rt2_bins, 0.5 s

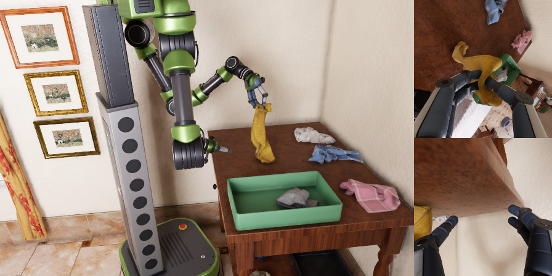R 319 -64 824, 69 46 -56, -55 84 0, 89, tips 0 -54 145, 12 52 147, -12 53 146. L 489 -164 1041, 10 -49 -87, 17 -85 50, 3, tips 0 10 142, 12 -10 144, -12 -9 144. Base. Camera -327 -1252 1542, 39 81 -43, 89 -46 -5

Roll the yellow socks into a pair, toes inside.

0 128 128 128 128 128 128 75 128 128 128 128 128 128 128 128 128 129 165 95 132 128 128 255 128 128 128 128 128 128 128 128 128 128 128 128
